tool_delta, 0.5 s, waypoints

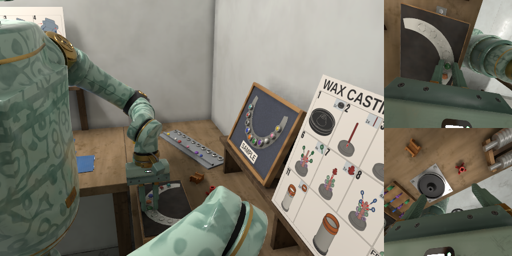R 35 432 252, 0 100 0, -6 0 -100, 110. L -111 521 687, 4 98 -17, -97 -1 -25, 21. Base. Camera 1394, 0 39 92, 100 -1 0

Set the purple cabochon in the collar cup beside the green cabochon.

R500500499 L472477475500500500504 B500500500
